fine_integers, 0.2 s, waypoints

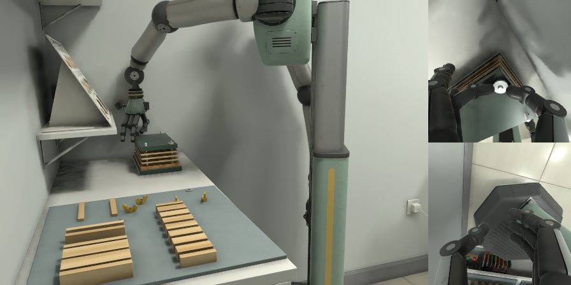R -98 -229 511, 1 0 -100, -71 71 -1, 31, tips 0 -25 145, 23 23 146, 0 24 147, -23 23 146. L 607 -35 966, -1 0 -100, -21 -98 0, 16, tips 0 18 129, 23 -78 145, 0 -15 131, -23 -78 145. Base. Camera 32 1357 1236, 19 -96 -21, -98 -19 -3
-9832,-22926,51135,-11955,28923,-86,3126,0,-2539,14503,2303,2314,14618,0,2357,14674,-2303,2345,14634,60707,-3471,96562,31209,-3269,-147,1583,0,1850,12904,2303,-7759,14509,0,-1504,13053,-2303,-7787,14516,0,0,0

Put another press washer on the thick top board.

-9835,-22933,51128,-11953,28921,-74,3048,0,-2555,14538,2303,2341,14675,0,2305,14629,-2303,2355,14629,60634,-3488,96115,31209,-3279,-126,100,0,1306,12632,2303,-7838,14472,0,-690,12686,-2303,-7830,14508,2,-13,-3
